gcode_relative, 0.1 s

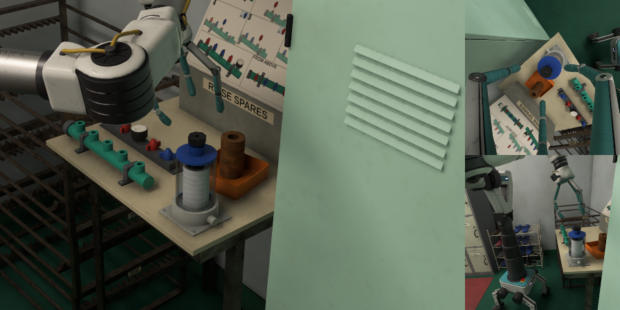R 557 -159 269, 29 -5 -96, -61 76 -22, 108, tips 0 -61 200, 52 30 199, -52 30 199. Base. Camera 63 -1421 951, 36 78 -50, 92 -40 5

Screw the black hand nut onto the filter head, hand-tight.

G91 G1 X-6.4 Y-0.7 Z6.8 A-1.4 B-2.9 C4.5 S110.0
